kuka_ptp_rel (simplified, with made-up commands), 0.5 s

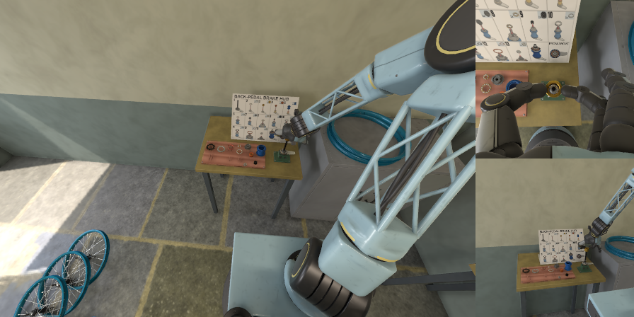R joints 30 29 35 129 56 -19 30, 713 -13 184, 59 -4 -81, -7 -100 0, 24, tips 0 -26 158, 30 95 176, 0 21 160, -30 99 175. Torso joints 554. Camera 14 209 867, 61 5 -79, 8 -100 0

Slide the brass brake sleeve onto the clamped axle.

PTP_REL {A1 2.24, A2 9.96, A3 2.75, A4 0.01, A5 -10.48, A6 -8.56, A7 6.17}
GRIP(9.2)
